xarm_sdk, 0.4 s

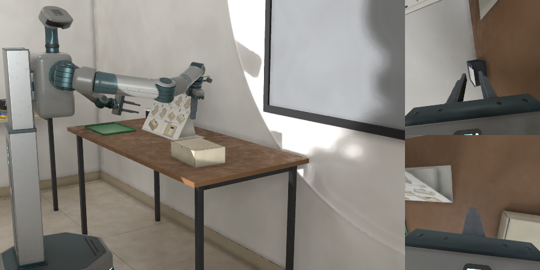R 741 -93 163, 0 21 -98, 1 -98 -21, 0. L 680 663 101, 95 16 -27, -26 -5 -96, 37. Base. Camera -364 -2577 652, 41 89 -21, 91 -42 0
right.set_servo_cartesian([741.4, -92.6, 163.2, -168.0, -0.1, 0.6])
right.set_gripper_position(0)
left.set_servo_cartesian([680.4, 662.7, 101.1, -105.5, -0.2, -80.6])
left.set_gripper_position(243)
base.move(0.0, 0.0, 0.0)

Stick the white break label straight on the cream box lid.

right.set_servo_cartesian([741.3, -92.8, 163.2, -168.0, 0.0, 0.6])
left.set_servo_cartesian([680.3, 662.4, 101.4, -105.6, -0.2, -80.6])
base.move(9.0, 46.7, -0.6)
